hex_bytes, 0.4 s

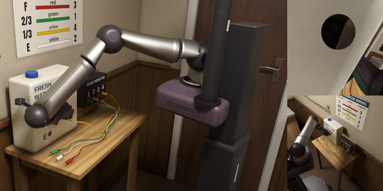R -295 519 1055, -10 80 58, 42 -50 76, 2, tips 14 36 105, 18 60 108, 6 46 62, -10 43 56, -22 42 51. Base. Camera 1420, 3 35 94, 100 -8 0

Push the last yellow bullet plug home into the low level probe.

7238166C0800800800E5A81D7C180E7F78367F98007EB8638027E78518077E08468058037FF
